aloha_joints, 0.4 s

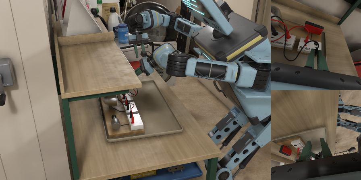R joints 138 75 -94 106 123 -86 -57, 453 -333 149, -2 49 -87, -100 0 2, 28. L joints 130 -12 -101 90 44 -82 -69, 532 -179 97, 80 -15 -59, -7 -99 15, 10. Torso joints 348. Base. Camera 803 1339 814, -16 -87 -46, -98 20 -2
[2.271, -0.212, -1.765, 1.569, 0.770, -1.434, -1.203, 0.09, 2.407, 1.313, -1.640, 1.848, 2.151, -1.496, -0.995, 0.26, 0.348, 0.000, 0.000, 0.000]

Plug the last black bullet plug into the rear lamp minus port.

[2.306, -0.198, -1.844, 1.624, 0.685, -1.379, -1.296, 0.00, 2.407, 1.313, -1.639, 1.848, 2.151, -1.497, -0.995, 0.26, 0.348, 0.000, 0.000, 0.000]
